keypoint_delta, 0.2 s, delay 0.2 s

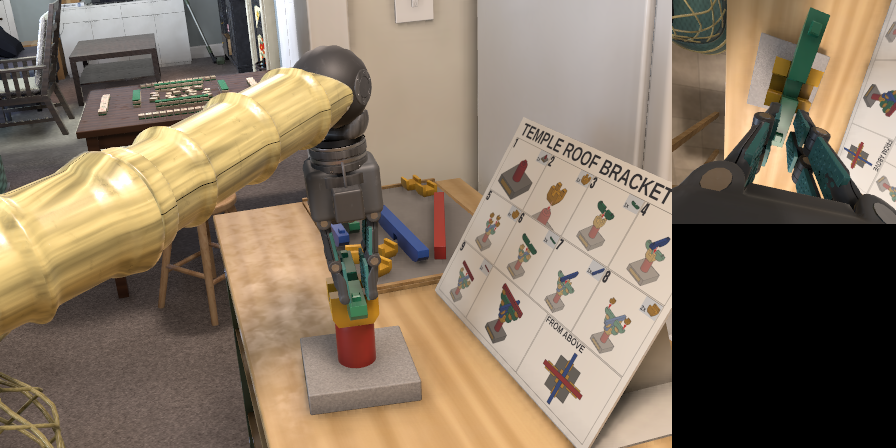R -7 394 795, 5 100 2, 99 -5 12, 19. Camera 560, -3 38 93, 100 7 0

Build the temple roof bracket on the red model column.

R500491500494500499505500500
